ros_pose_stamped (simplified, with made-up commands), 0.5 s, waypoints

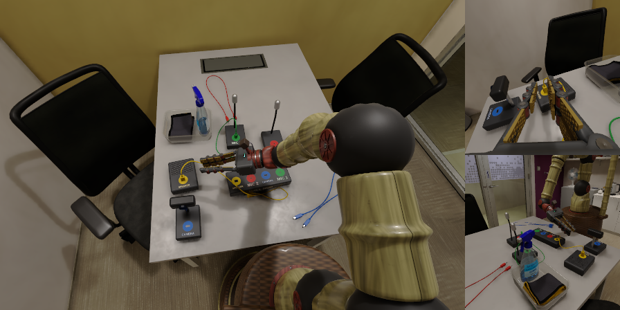R 425 310 154, -2 95 -32, 99 -3 -16, 22. Base. Head 3 58. Camera 44 195 855, 53 3 -85, 5 -100 0
pose: {position: {x: 0.4250, y: 0.3097, z: 0.1542}, orientation: {x: -0.615, y: -0.529, z: -0.374, w: 0.450}}
gripper: {position: 0.0218}
base: {forward: 0.0000, left: 0.0000, turn_left: 0.000}
head: {pan: 0.054, tilt: 1.013}

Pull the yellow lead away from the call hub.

pose: {position: {x: 0.4112, y: 0.2616, z: 0.1765}, orientation: {x: -0.807, y: -0.311, z: -0.351, w: 0.360}}
base: {forward: 0.0002, left: -0.0001, turn_left: 0.000}
head: {pan: 0.051, tilt: 1.013}
